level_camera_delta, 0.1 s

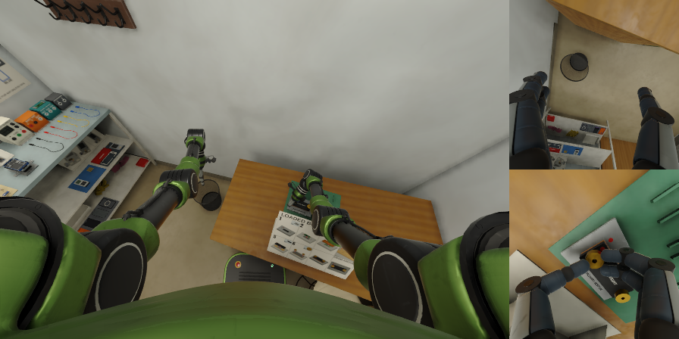R 245 1005 374, 0 100 -1, 76 1 65, 13, tips 0 -14 128, 12 17 131, -12 15 131. L -287 857 503, 0 100 0, -3 0 -100, 126, tips 0 75 145, 12 -74 147, -12 -74 147. Base. Camera 1049, 0 86 52, 100 0 0

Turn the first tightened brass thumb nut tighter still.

R499502502501505500487t500509497i500486491m500487491 L500501501 B500500500
